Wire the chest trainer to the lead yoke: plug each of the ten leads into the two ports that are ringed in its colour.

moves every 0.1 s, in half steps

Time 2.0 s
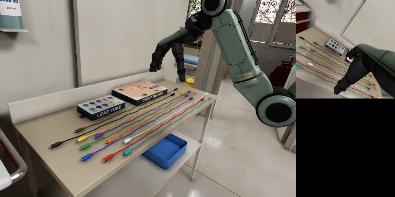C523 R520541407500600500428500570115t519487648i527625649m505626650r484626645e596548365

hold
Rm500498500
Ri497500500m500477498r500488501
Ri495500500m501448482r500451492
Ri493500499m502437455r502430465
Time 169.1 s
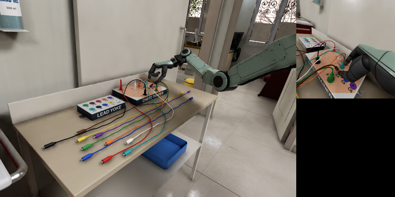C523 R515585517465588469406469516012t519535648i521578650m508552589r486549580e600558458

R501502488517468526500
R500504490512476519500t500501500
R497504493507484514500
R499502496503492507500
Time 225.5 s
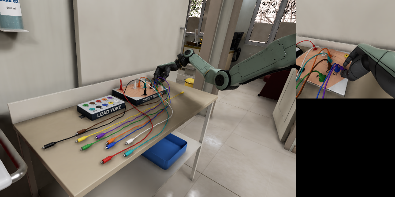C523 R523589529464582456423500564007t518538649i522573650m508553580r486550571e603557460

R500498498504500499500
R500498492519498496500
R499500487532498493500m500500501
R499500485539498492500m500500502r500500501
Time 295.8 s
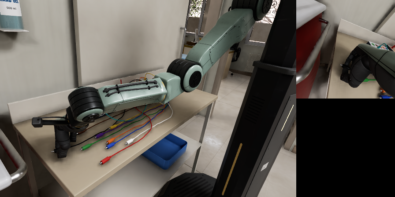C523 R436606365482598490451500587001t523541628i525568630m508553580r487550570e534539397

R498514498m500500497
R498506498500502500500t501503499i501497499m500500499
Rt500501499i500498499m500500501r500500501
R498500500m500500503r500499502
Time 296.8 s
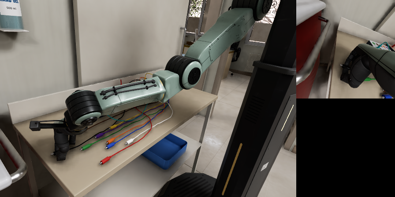C523 R435607364482598490452500588002t522540628i524568631m508553580r487550572e532536396

hold
Rt500498500i500502500
Rt500498500
Rt500495500i499506500m500500501
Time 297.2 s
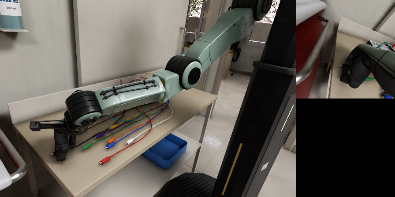C523 R436607364482598490452500588005t522538628i524570631m508553580r487550571e532536396

Rt500494500i498511499m500499505r500499504
Ri498511499m500499506r500499506
Rt500499501i499505500m500499506r500499506
Rt500501501i500499501m500500504r500500504
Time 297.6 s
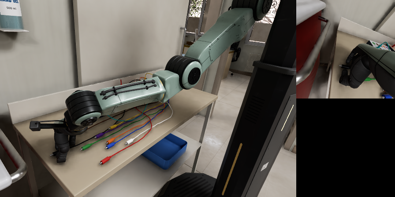C523 R436607364482598490452500588015t522533628i523581630m508552586r487549577e532536396

Rm500500503r500500503
Rt500501500
R500498500
R500492500t500501499i500498499
R500480500t500501500i500499500
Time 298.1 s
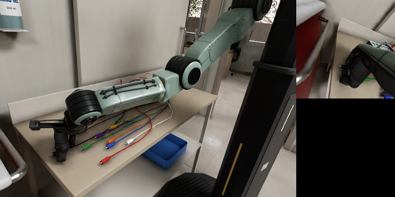C523 R435606364482598490452500588012t522535628i523578631m508552589r487549580e532537396

R500466500
R502450500i500501500
R502440500
R500438500
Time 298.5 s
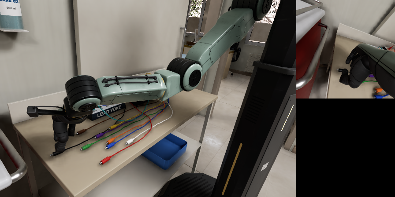C523 R436596364482598490452500588011t522535629i523578630m508552589r487549580e533539397

R500452500t500499500
R500478500
hold
hold
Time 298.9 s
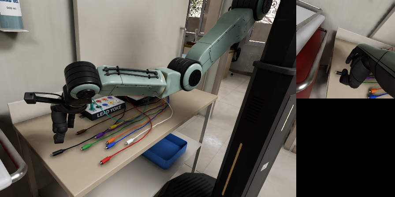C523 R436590364482598490452500588012t522534629i523578630m508552589r487549580e533538397

R502488502t500501500
R505472505t500502499i500498499r500500499
R510458510500498500500t500501500i500499500r500499500
R512446519500496500500r500499500
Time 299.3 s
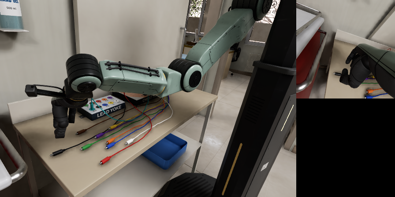C523 R437584365482598490451500587010t522536628i523577630m508552589r487548579e534540397

R514446536500490500500t500503499i500497499m500500499r500500499
R517450553500486500500t501505498i501495498m500500496r500500496
R516454563500482500500t500500501i500499501m500500501r500501501
R516462573500478500500t500499501i500500501m500500502r500500502
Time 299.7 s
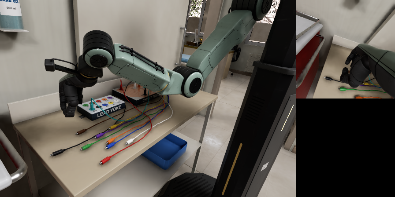C523 R440572376483598488443500582005t522539627i524574629m508552587r487548577e538548405

R516470582500474498500i500502501
R516492582502472498500
R514522575502470500500
R507542549500478500500
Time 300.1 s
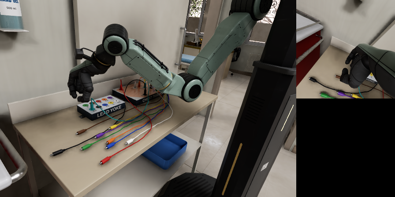C523 R444571393486598485426500568008t522537628i524576630m508552589r487548580e544558418

R500548518500488500500
R498542502500494500500
R498532498
R500516500
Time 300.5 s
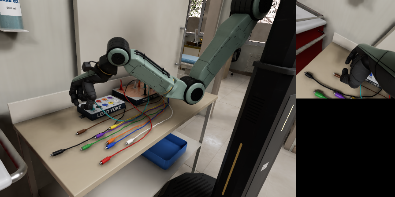C523 R444580395487598483422500563008t522537628i524576630m508552589r487548580e548561422

hold
hold
hold
Rt500499500
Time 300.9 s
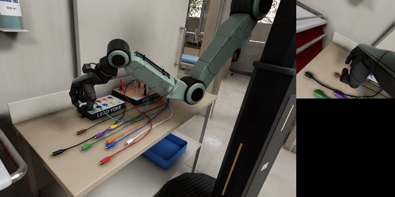C523 R444580395487598483422500563008t522537628i524576630m508552589r487548580e548562422

hold
R500502500
R500530498
R500566498502498500500
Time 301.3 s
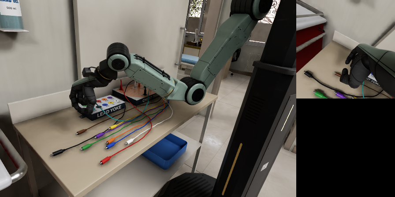C523 R444583395487598484422500563009t522537628i524576630m508552589r487548580e549562422

R498584498
R500584500
R502558502
hold
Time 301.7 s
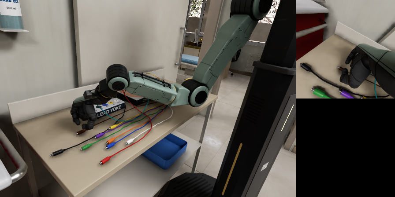C523 R444600395487598484422500562009t522536628i524576630m508552589r487548580e553565424

R500502500
hold
hold
R500510500
R500524500
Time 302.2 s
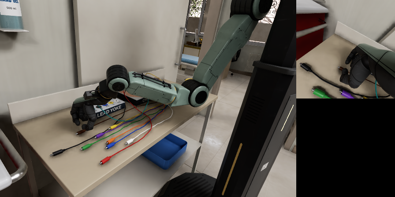C523 R444601395487598484422500562009t522536628i524576630m508552589r487548580e553565424

R502530500
R502526500
R500518500
R500512500
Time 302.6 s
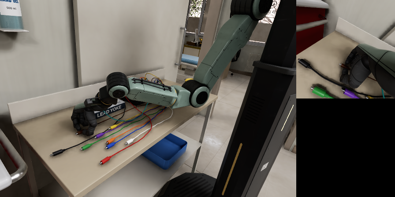C523 R444606395487598484422500562009t522536628i524576630m508552589r487548580e555565424

R500506500
hold
Rt500500501
hold
Ri500499500
Rt500504500i500496500
Ri500495500
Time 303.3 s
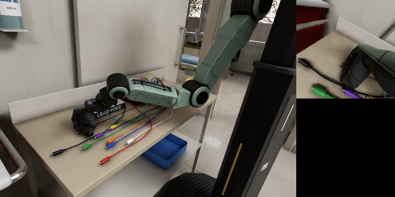C523 R444607395487598484422500562005t522539628i524574630m508552589r487548580e555566424

Ri500495500
Rt500502501i501495501
R500502500i501495501
Rt500499501i500501500
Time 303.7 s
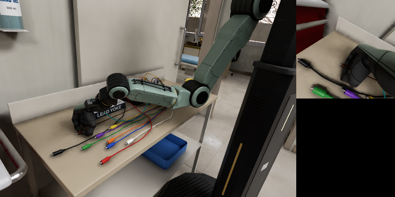C523 R444607395487598484422499562001t522540629i525569631m508552589r487548580e555566424

Rt500500499i500499498m500500499r500500499
Rt500502498i500497497m500500496r500500497
Rr500500496
R500502500t501503499i501496499m500500496r500500496
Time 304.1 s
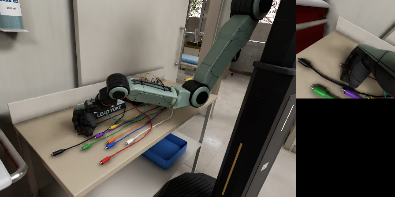C523 R444607395487598484422500562000t522541627i525568630m508552586r487548576e555566424

Rm500500496r500500496
Rm500500496r500500497
Rt500504499m500500496r500501497
Rm500500496r500501497
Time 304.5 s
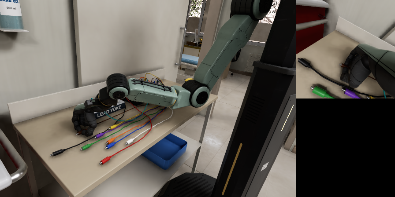C523 R444607395487598484422500562000t522541627i525568630m508552581r487549572e555566424

Rm500500496r500501497
hold
Ri500496499m500501498r500501498
hold
hold
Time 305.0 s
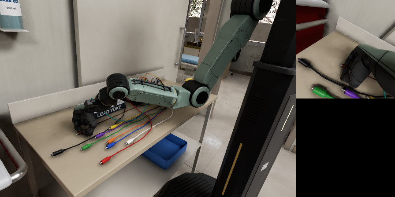C523 R444607395487598484422499562000t522541628i525567630m508553577r487550569e555566424

R500496500t501504499m500501499r500502499
R500488500500502500500
R500474498500504500500t501503499i501497498
R502462498500508500500t500502500i500498499m500500501r500499501
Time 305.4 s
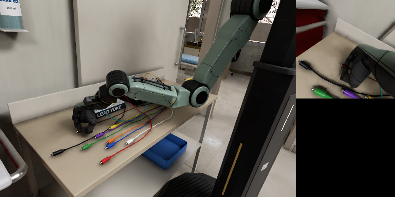C523 R444603395487598484423500564001t522541628i525568631m508554576r487552568e554565424

R507462495500522500500i500499499m500499503r500498503
R514468493500536500500m500499504r500498503
R519482488500548500500t501502499i500498499m500499504r500499503
R524498487500558498500t501503499
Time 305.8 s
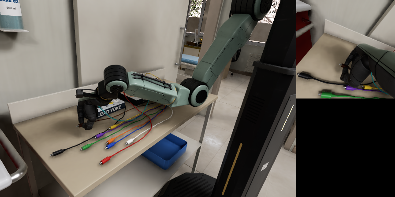C523 R446598393482598488441500581001t522541629i524568631m508553580r487550571e551562419

R522514486500556498500i501497499
R513526489500544500500i501496498m500500499r500501499
R506532493502532500500t501504498m500501498r500501498
R499532496500520498500m500501497r500501497
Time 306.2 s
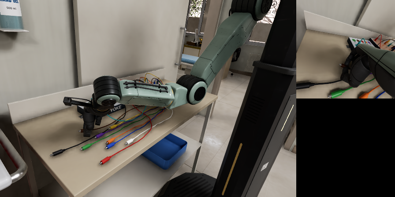C523 R449603391479598495474499597000t522541628i525568631m508553579r487551570e546557412

R497526497500510498500t501505498i501495498m500501497
R496518499500506500500t501504499i501496499
R498510500t500503499i500497499
Rt500502500m500499502r500499502
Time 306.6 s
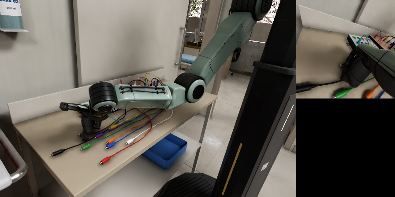C523 R449607391479598496478499598001t522541628i525568631m508554577r487551569e544555410

Rm500499503r500499503
Rm500499504
Rt500503499r500500502
Rt500501499i500499499m500500503r500499502
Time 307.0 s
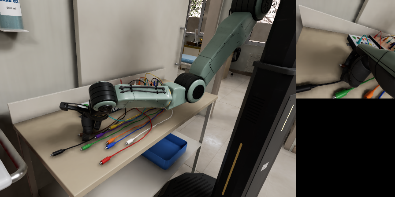C523 R449607391479598496478500598000t522541629i524568631m508553581r487550572e544555410

Rt500497500i499505500m500501504r500499505
Rt500494501i499509500m500501505r500499506
Rt500494501i499509500m499501504r500499506
Rt500494501
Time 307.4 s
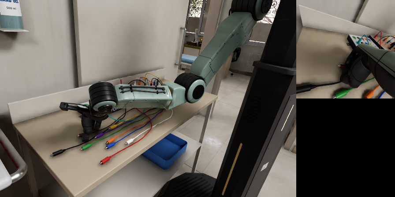C523 R449607391479598496478500598010t522536629i523577631m508554586r487548579e544555410

Rm500500502
hold
Rt501498500
Rm500499501
Rm500499501
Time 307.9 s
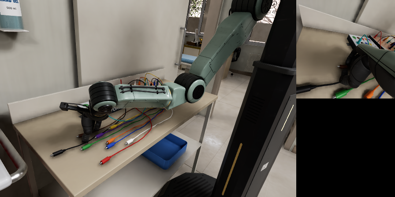C523 R449607391479598496478500598013t523534629i523578631m508554588r487548580e544555410

R500498500m500499501
R500496500t500501500
R500488500t499501500
R500478500t499501500
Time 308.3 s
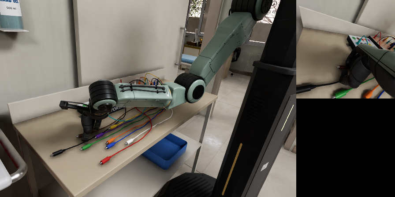C523 R449605391479598496478500598012t522534629i523578631m508552589r487548580e544555410

R500460500
R500444500
R500438500
R500440500
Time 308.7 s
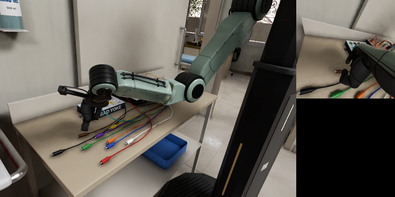C523 R449595391479598495478500598012t522534629i523578631m508552589r487548580e543554410

R500460500
R500486500
hold
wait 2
Rt500499503i499503504
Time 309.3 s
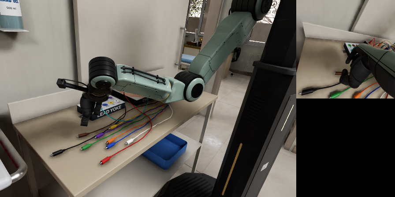C523 R448589391479598496478500598012t522534629i523578631m508552589r487548580e542553409

Rt501489513i497515515
Rt500473520i496533519
Rt499462515i498537511
Rt499468506i500528501
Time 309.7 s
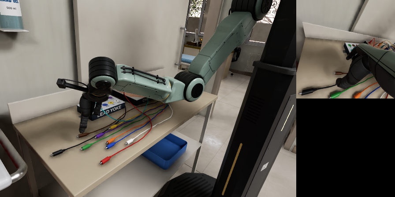C523 R448589391479598496478500598065t522500649i519617650m508552589r487548580e542553409

Rt498482499
Rt498492498
hold
R500498500t499503500i500499500
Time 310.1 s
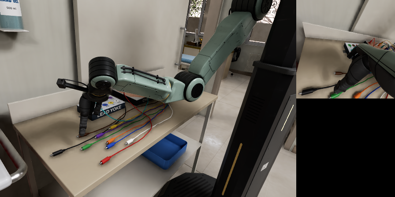C523 R448589391479598496478500598082t520488648i520625648m508552589r487548580e542553409

R502488500500498500500t500508501i500496501
R504476501500496498500t500511501i500493501
R506464499501488494500t500511500i500491501
R507454497504476493500t500511500i500490501
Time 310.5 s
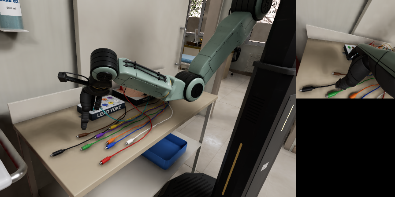C523 R450583391482598495471500596063t520502649i520615650m508552589r487548580e542553409

R503458495507460489500t500511500i500490500
R498464489509448486500t500510500i500490500
R496474489512444484500t500511500i500490500
R495482487511442486500t500511500i500490500
